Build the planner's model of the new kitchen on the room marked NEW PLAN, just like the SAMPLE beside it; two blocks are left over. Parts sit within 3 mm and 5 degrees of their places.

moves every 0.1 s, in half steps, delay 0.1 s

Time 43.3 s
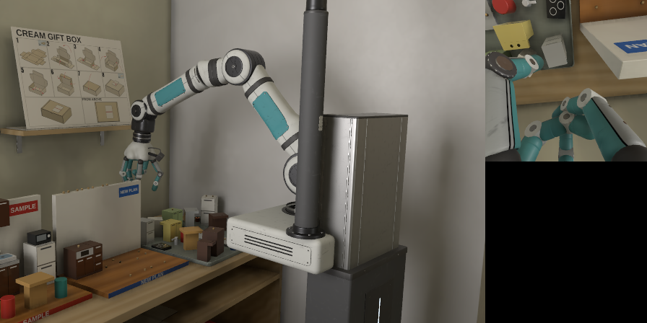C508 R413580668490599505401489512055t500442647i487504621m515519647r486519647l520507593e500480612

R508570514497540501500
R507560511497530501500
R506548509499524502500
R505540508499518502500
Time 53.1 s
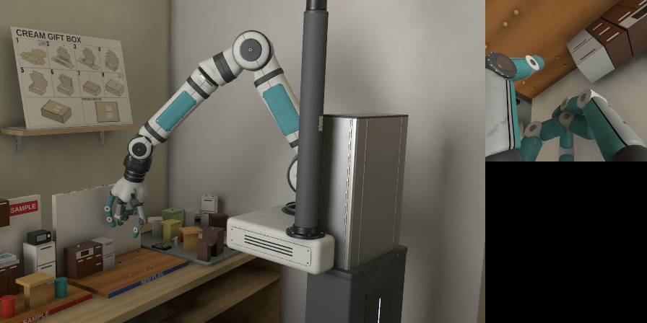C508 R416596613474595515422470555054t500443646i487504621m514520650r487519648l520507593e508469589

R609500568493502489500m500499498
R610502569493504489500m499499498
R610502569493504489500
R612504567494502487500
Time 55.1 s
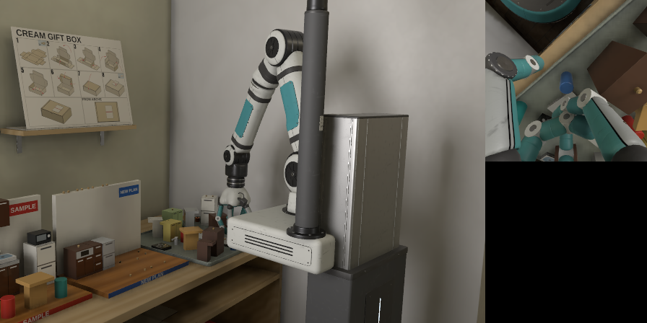C508 R496612657499600500422500562054t500443647i487504621m514520647r486520647l520507593e529466608

hold
Rt500508500m501501500r499502500
Rt500515502
Rt500515502
Rt500516501m501501500
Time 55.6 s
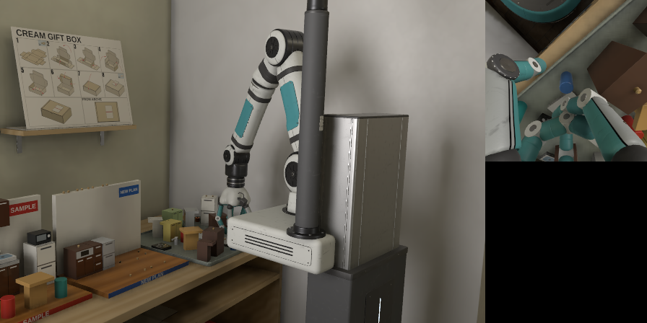C508 R496612657499600500422500562049t500453648i487504621m515521647r485521647l520507593e529466608

Rt500518498
Rt500514498
hold
hold
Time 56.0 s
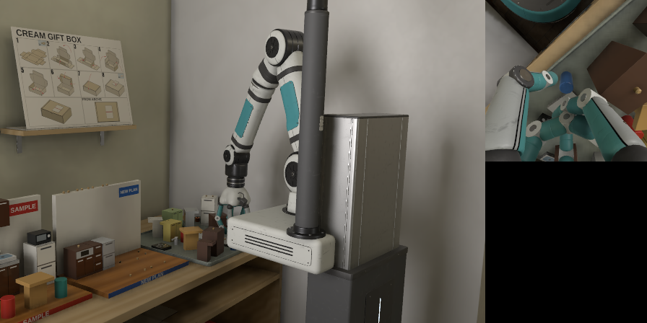C508 R496612657499600500422500562039t500471647i487504621m515521647r485522647l520507593e529466608

hold
hold
hold
R501500498
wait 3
R502514501500502500500
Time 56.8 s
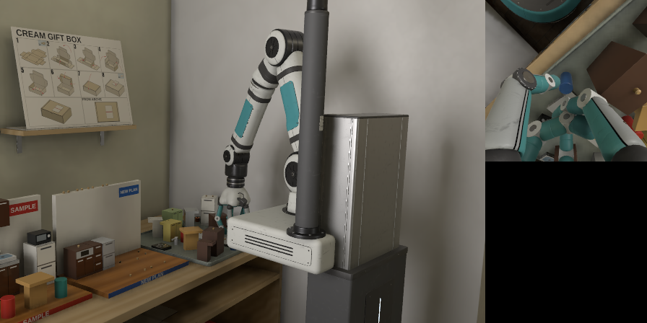C508 R496612657499600500422500562037t500473646i487504621m515522647r485522647l520507593e529466608

R500526500501502498500
R500530500
R501526498
R503522499
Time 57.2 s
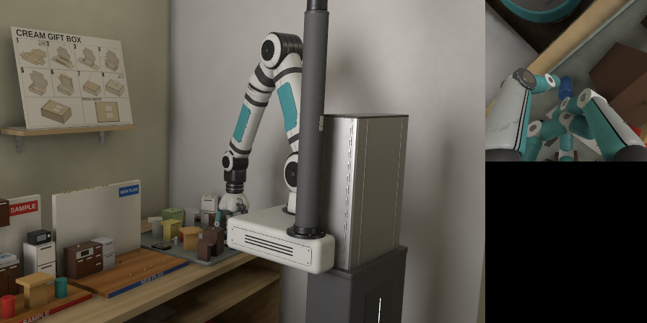C508 R495618657500600500422500563037t500473646i487504621m515522647r485522647l520507593e525469612

R503516499
hold
hold
hold
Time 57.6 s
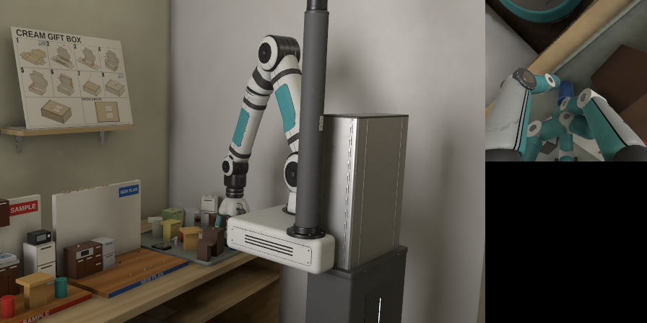C508 R495620657500600500422500563037t500473646i487504621m515522647r485522647l520507593e524470614

Rt500511501m496494501r504494501
hold
Rt500511499r504494500
Rt500505499m495493499r505493499
hold
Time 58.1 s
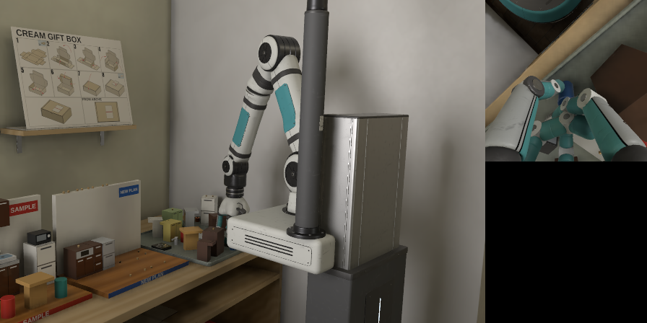C508 R496620657500600500422500563022t500484647i487504621m512517648r488517648l520507593e524469614

Rt500503499m495493498r505493498
Rt500506497m493491496r506492497
Rt500510495m492491495r507491496
Rt500514492m490490493r508491495
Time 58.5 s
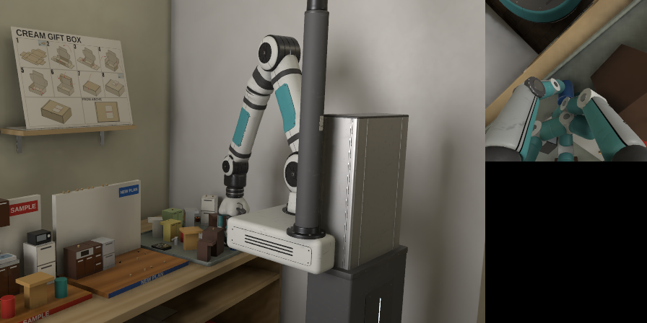C508 R495620657500600500422500563018t500483648i487504621m510513648r490513648l520507593e524469614

Rt500515492r510490493
Rt500515492m489491493r510491493
hold
hold
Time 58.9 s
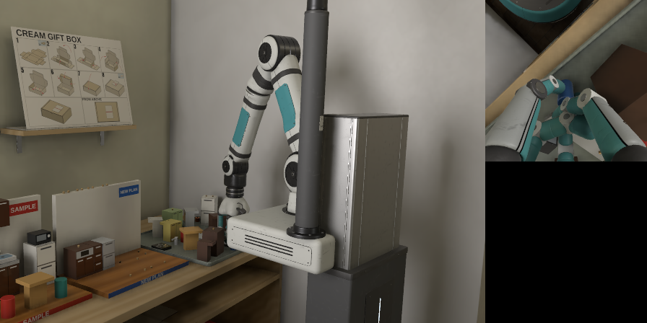C508 R495620657500600500422500563016t500484648i487504621m510513648r490513648l520507593e524469614

R500486500
R500468500
R496456502500498500500
R491450504500494500500
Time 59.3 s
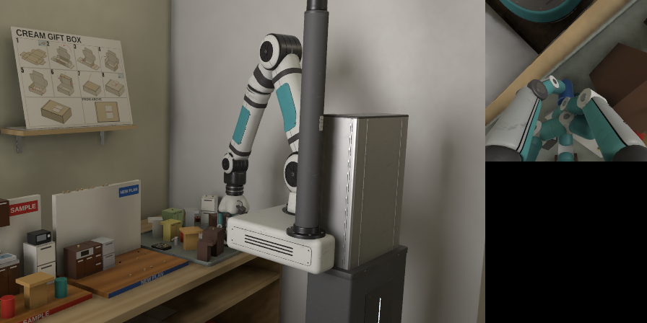C508 R495617657500600500422500563017t500484648i487504621m509513648r490513648l520507593e526468612

R480442509499488502500
R471436513499484502500
R456434503499480502500
R438438490500476500500
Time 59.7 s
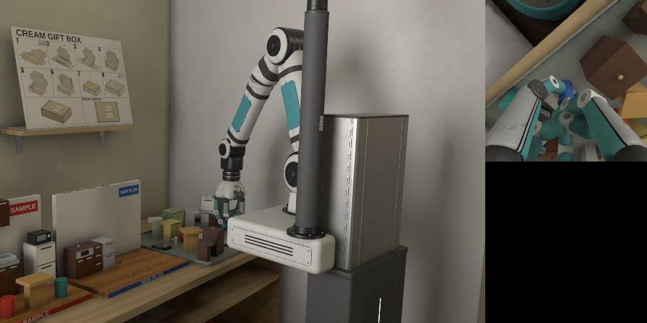C508 R491605659500600500418500557017t500484648i487504621m509513648r489513648l520507593e530465605

R419454471499470502500
R406474454499464502500
R399494442501460503500
R396510436500456504500
